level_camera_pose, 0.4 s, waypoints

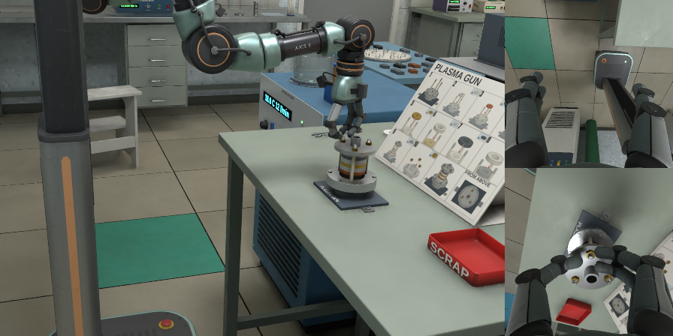R 224 421 1263, 0 100 0, 66 0 75, 15, tips 0 -17 130, 12 15 131, -12 15 131. L -150 329 1730, 0 100 0, 30 0 -95, 126, tips 0 75 145, 12 -74 147, -12 -74 147. Base. Camera 554, 2 37 93, 100 -4 0
R556605566500600500566500575015t500500500i500500500m500500500 L463582682500600500530500405126t500500500i500500500m500500500 B500500500

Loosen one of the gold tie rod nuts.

R556608566500600500566500575015i500501500m500501500
